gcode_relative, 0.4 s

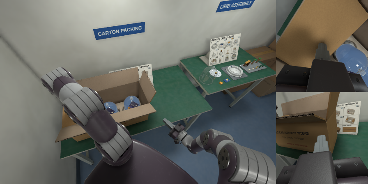R 401 99 278, 25 97 -7, 97 -25 -1, 0. L 110 658 282, 2 20 -98, 99 -11 0, 0. Base. Head 35 52. Camera 3 44 1057, 50 35 -79, 57 -82 0

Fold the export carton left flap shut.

T1 G91 G1 X0.1 Y0.8 Z-0.2
T2 G91 G1 X2.0 Y-0.4 Z15.2 A1.2 B-0.2 C0.0 S1.0
